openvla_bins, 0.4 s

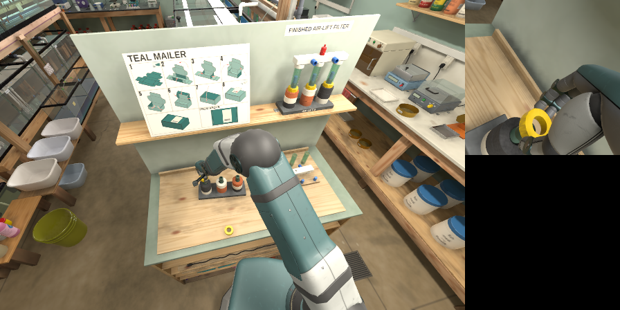R -145 110 912, 0 65 76, -53 -64 55, 37, tips 16 21 124, 21 73 125, 4 74 125. Base. Head 14 49. Camera 1808, 0 -65 -76

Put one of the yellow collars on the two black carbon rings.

128 139 140 128 128 128 59 128 128 128 128 128 128 128 128 128 128 128 128 128 128
